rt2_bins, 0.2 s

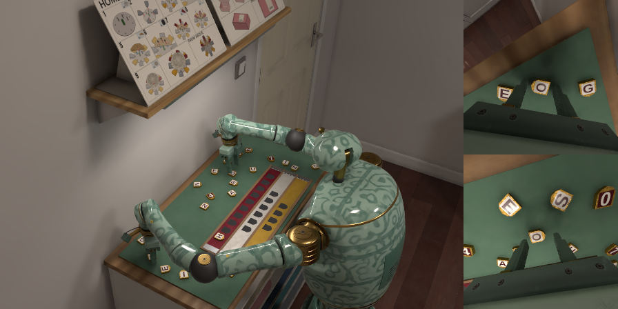R 644 -135 48, -15 -2 -99, 10 -100 0, 51. L 591 431 26, -1 1 -100, 81 -58 -1, 51. Base. Camera -316 1269 1407, 45 -65 -61, -81 -59 3

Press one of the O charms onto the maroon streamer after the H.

0 128 128 128 128 128 128 137 128 128 128 128 128 128 137 128 128 128
